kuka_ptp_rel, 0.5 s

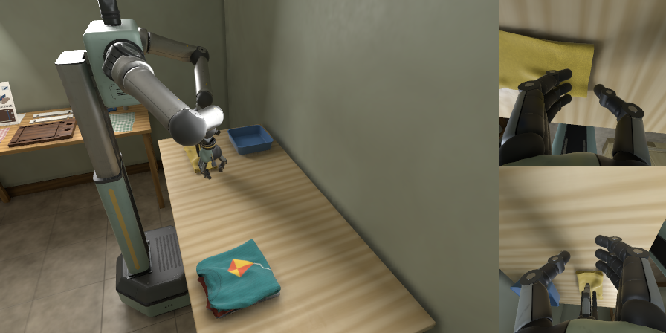R joints 54 66 -89 130 -62 -32 -37, 332 -236 155, 11 14 -98, -99 0 -11, 39, tips 0 -29 145, 23 27 147, 0 27 147, -23 28 147. L joints 74 6 -119 102 -65 -22 -82, 337 8 90, 1 3 -100, 5 -100 -3, 34, tips 0 27 145, 23 -25 147, 0 -25 147, -23 -25 147. Torso joints 919. Base. Camera 128 -1261 897, 28 77 -57, 94 -34 0

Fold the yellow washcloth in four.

R: PTP_REL {A1 0.02, A2 -0.05, A3 -0.01, A4 0.12, A5 -0.10, A6 -0.12, A7 0.17}
R: GRIP(39.0)
L: PTP_REL {A1 0.02, A2 0.08, A3 -0.01, A4 0.17, A5 0.00, A6 -0.09, A7 0.07}
L: GRIP(34.2)
SET_base({forward 0.1, left -0.2, turn_left 0.00})
